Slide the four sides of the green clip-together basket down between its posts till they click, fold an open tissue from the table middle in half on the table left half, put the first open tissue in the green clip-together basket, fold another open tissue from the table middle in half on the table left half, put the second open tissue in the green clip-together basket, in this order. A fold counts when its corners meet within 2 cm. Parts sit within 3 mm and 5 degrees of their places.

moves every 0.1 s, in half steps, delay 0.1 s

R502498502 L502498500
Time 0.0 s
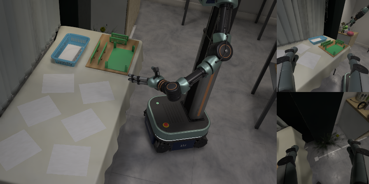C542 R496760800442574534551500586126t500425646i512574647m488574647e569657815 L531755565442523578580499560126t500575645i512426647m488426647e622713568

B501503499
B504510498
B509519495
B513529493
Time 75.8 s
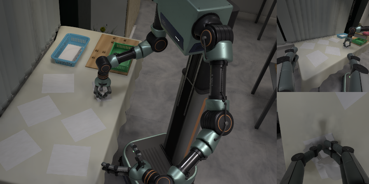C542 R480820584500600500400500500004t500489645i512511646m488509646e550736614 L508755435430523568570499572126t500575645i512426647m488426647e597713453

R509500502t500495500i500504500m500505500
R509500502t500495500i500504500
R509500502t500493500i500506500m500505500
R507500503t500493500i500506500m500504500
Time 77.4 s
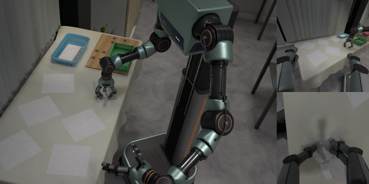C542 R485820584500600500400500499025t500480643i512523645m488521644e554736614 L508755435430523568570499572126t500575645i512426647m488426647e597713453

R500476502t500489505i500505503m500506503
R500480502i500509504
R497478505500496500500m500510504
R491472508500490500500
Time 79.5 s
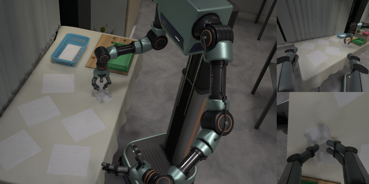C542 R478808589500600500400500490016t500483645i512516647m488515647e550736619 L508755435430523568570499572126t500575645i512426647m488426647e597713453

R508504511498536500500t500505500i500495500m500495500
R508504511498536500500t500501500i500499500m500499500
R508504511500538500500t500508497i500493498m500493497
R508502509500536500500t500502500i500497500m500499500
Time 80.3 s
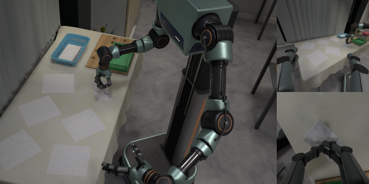C542 R481810593500600500410500543000t500496642i512505644m488504645e553736623 L508755435430523568570499572126t500575645i512426647m488426647e597713453

R508504511500536500500
R508502511500536500500
R508502511500536500500m500501500
R508502509498536500500
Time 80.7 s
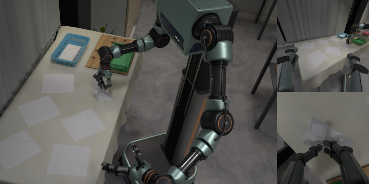C542 R482811595500600500422500563002t500490645i512509647m488509647e554736624 L508755435430523568570499572126t500575645i512426647m488426647e597713453

R508504509498534500500
R506506511500532500500
R506514509500526500500
R503522506500518500500
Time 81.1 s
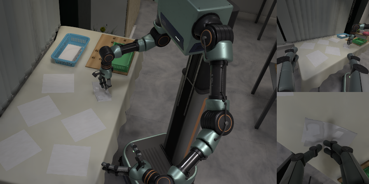C542 R483812596500600500442500582003t500490645i512509647m488509647e555736626 L508755435430523568570499572126t500575645i512426647m488426647e597713453

R503530504
R500532502
R500526502
R502516502t500497500i500503500m500503500
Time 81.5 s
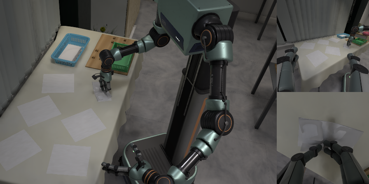C542 R484818597500600500447500585003t500490645i512509647m488509647e554736626 L508755435430523568570499572126t500575645i512426647m488426647e597713453

R502508500
R504502499t500496500i500504500m500504500
R506500497t500495500i500506500m500505500
R506500497t500494500i500507500m500506500
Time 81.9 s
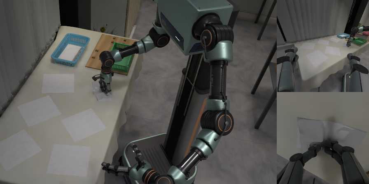C542 R484820596500600500447500585008t500487645i512511646m488512646e553736625 L508755435430523568570499572126t500575645i512426647m488426647e597713453

R506500497t500493501i500508501m500507501
R506500497t500492501i500509501m500508501
R506500497t500492501i500508501m500508501
R504500497t500491500i500509500m500510500
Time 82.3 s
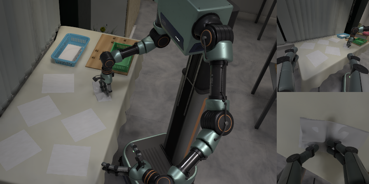C542 R485820595500600500447500585022t500480645i512519646m488518646e554736624 L508755435430523568570499572126t500575645i512426647m488426647e597713453

R504502497t500492500i500508500m500509500
R504502497t500492500i500509500m500509500
R504500497i500508500m500508500
R504500499t500498500i500503500m500503500
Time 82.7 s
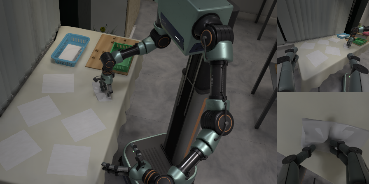C542 R485820594500600500447500585039t500471645i512527646m488527646e555736623 L508755435430523568570499572126t500575645i512426647m488426647e597713453

Rt500512498i500491499m500491499
R502500502t500525492i500480495m500480495
Rt500535484i500472490m500472490
Rt500526487i500477492m500477492
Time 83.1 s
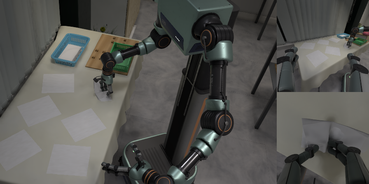C542 R486820594500600500447500585023t500481643i512521645m488521645e555736623 L508755435430523568570499572126t500575645i512426647m488426647e597713453

Rt500510497i500489498m500489498
Rt500501503i500496501m500496501
R500498500t500497504i500499502m500500502
Rt500495504i500501502m500502502
R500498500t500494504m500502502
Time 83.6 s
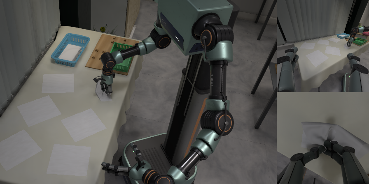C542 R486820593500600500447500585000t500496639i512508643m488508643e555736622 L508755435430523568570499572126t500575645i512426647m488426647e597713453

Rt500495504i500502502
Rt500496502i500502501m500502501
R500500502m500501501
Rt500498501i500501501
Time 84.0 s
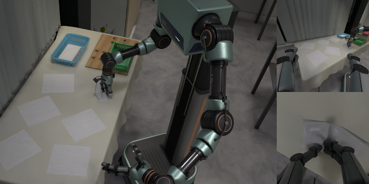C542 R486820593500600500447500585003t500490644i512510645m488510645e555736622 L508755435430523568570499572126t500575645i512426647m488426647e597713453

Rm500501501
R502498500t500496501i500504501m500504501
R504498499
R506500497t500487501i500513501m500513501
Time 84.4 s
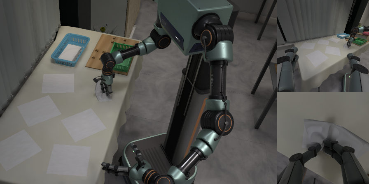C542 R486820593500600500447500585007t500487645i512511646m488511646e555736622 L508755435430523568570499572126t500575645i512426647m488426647e597713453

R504500497t500495500i500505500m500504500
R504500497t500490500i500512500m500512500
R504500497t500496500i500507500m500507500
R504500497t500489500i500516500m500516500
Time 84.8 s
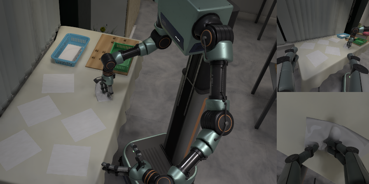C542 R486820592500600500447500585027t500477645i512521646m488521646e556736621 L508755435430523568570499572126t500575645i512426647m488426647e597713453

R504500497t500497500i500510500m500510500
R506500497t500489500i500517499m500517499
Rt500489500i500517499m500517499
R502500500i500516499m500516499
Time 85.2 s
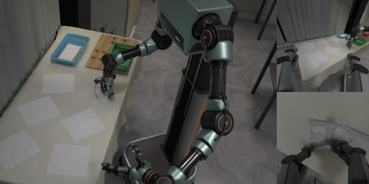C542 R487820591500600500447500585045t500471645i512533646m488533646e556736620 L508755435430523568570499572126t500575645i512426647m488426647e597713453

R502498500t500493500i500506500m500505500
R502488500t500500501i500499501m500499501
R500476502t500511499i500489501m500489501
R500474502t500525494i500479498m500480498
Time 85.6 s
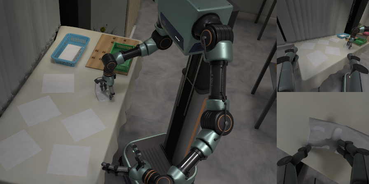C542 R487818590500600500447500585066t500462646i512544646m488544646e557736620 L508755435430523568570499572126t500575645i512426647m488426647e597713453

R500478502t500536487i500470495m500471495
R498478502500496500500t500499502i500499501m500499501
R496476503500488500500t500492505i500501502m500500502
R494478501500478500500i500500503m500500503
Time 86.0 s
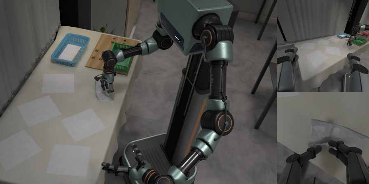C542 R487813590500600500445500584025t500484642i512525645m488526645e558736620 L508755435430523568570499572126t500575645i512426647m488426647e597713453

R492486500500470500500t500497502i500496501m500496501
R490492500500466500500i500495500m500495500
R490496500500464500500t500512496i500491497m500491497
R490496500500464500500t500501500i500499500m500498500
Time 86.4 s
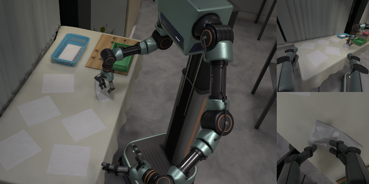C542 R485811590500600500431500572031t500476645i512524647m488524647e557736620 L508755435430523568570499572126t500575645i512426647m488426647e597713453

R489494498500464500500t500498501
R490494500500464500500t500494502
R490494500500464500500
R490494500498464500500m500501500
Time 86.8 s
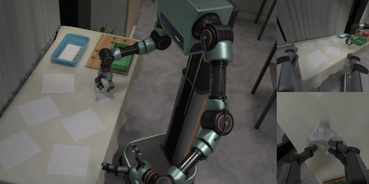C542 R483810589500600500412500548028t500477646i512522647m488522647e555736619 L508755435430523568570499572126t500575645i512426647m488426647e597713453

R489494498498464500500
R490496500500464500500
R490496500500466500500
R490494500500464500500
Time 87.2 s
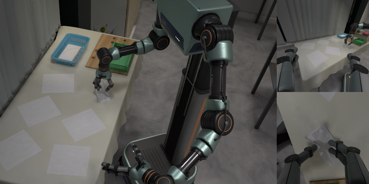C542 R480809589500600500403500523029t500477646i512523647m488522647e553736619 L508755435430523568570499572126t500575645i512426647m488426647e597713453

R490494500500464500500
R490494500500464500500
R492496500500466500500
R492494500500466500500
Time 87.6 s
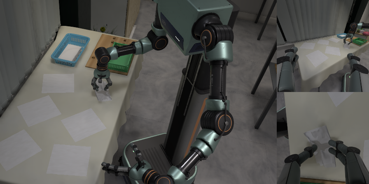C542 R478808588500600500400500500029t500477646i512523647m488522647e551736619 L508755435430523568570499572126t500575645i512426647m488426647e597713453

R492494500500468500500
R492496501500476500500
R496498501500484500500
R498498502
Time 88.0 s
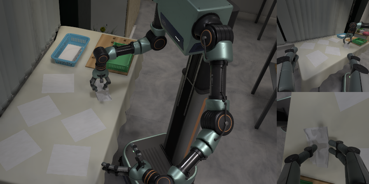C542 R476807588500600500403500477029t500477646i512523647m488522647e549736618 L508755435430523568570499572126t500575645i512426647m488426647e597713453

R500498502
hold
hold
R507502515
R513506528
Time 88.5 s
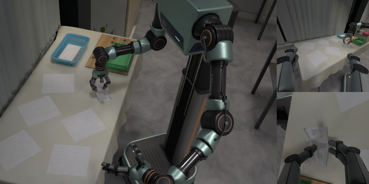C542 R476807588500600500403500474029t500477646i512523647m488522647e549736618 L508755435430523568570499572126t500575645i512426647m488426647e597713453

R524510542500500498500
R530512551499498496500
R534514559501498494500
R534514559
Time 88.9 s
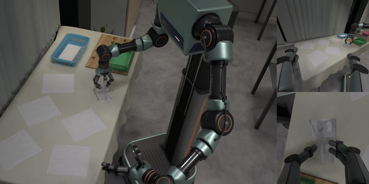C542 R481810597502600501404502474029t500477646i512523647m488522647e552736625 L508755435430523568570499572126t500575645i512426647m488426647e597713453

R533514557501500496500
R533516555501500496500
R527518544501500496500
R520520533
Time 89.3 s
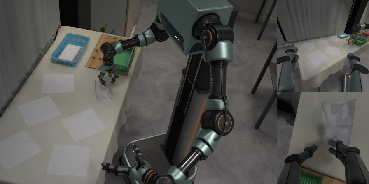C542 R488813608505600501404506474029t500477646i512523647m488522647e555734636 L508755435430523568570499572126t500575645i512426647m488426647e597713453

R510522519
R503524506
R498520500
R500514500
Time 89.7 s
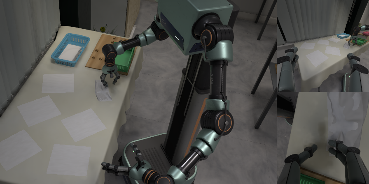C542 R490818611506600502404506474029t500477646i512523647m488522647e556733639 L508755435430523568570499572126t500575645i512426647m488426647e597713453

R500508500
R500502502
R499502504
R495502507
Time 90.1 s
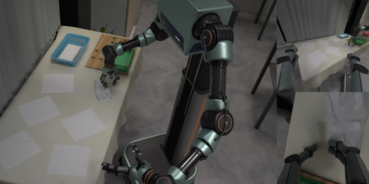C542 R489820611506600502404506474028t500477646i512522646m488522646e555733638 L508755435430523568570499572126t500575645i512426647m488426647e597713453

R494500509
R492500512m500502501
R492500512
R494500511i500502501
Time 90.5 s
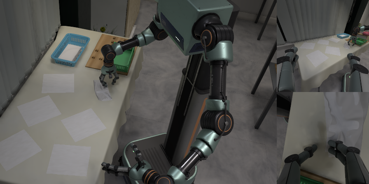C542 R488820613506600502404506474028t500477646i512521646m488522646e554733639 L508755435430523568570499572126t500575645i512426647m488426647e597713453

hold
Ri500502501
R500496502
R500490502i500502501
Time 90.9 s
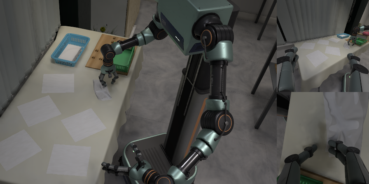C542 R487819613506600502404506474029t500477646i512522647m488522647e553733640 L508755435430523568570499572126t500575645i512426647m488426647e597713453

R500478498i500501500
R499470492
R494472479i500499499m500499500
R489476463498500502500
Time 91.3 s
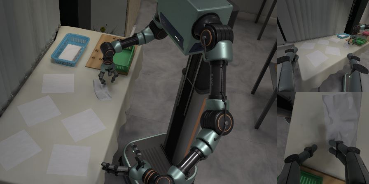C542 R487815612506600502404506474030t500477646i512523647m488523647e554733641 L508755435430523568570499572126t500575645i512426647m488426647e597713453

R483480452499500504500
R482482448499500504500
R484484448499500504500
R484484448499500504500
